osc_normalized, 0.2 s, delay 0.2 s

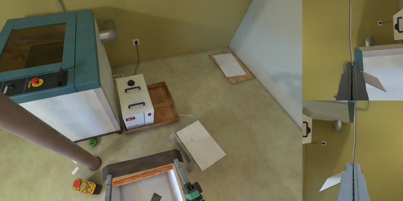R 357 -152 857, 99 14 0, 0 0 100, 0. L 365 131 857, 98 -19 0, 0 0 -100, 0. Base. Camera 268 -17 1523, 53 -13 -84, -24 -97 0

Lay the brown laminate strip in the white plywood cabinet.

[0.000, 0.000, -0.115, 0.000, 0.000, 0.000, 1.00, 0.000, 0.000, -0.115, 0.000, 0.000, 0.000, 1.00, 0.000, 0.000, 0.000]
